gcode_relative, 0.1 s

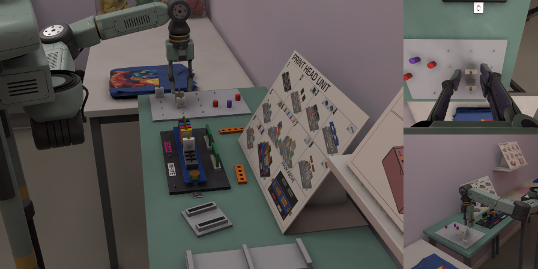R 636 309 90, 0 0 -100, -97 24 0, 40. Base. Camera 182 -994 644, 33 82 -47, 93 -38 -1

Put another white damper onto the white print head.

G91 G1 X0.0 Y-0.6 Z-9.9
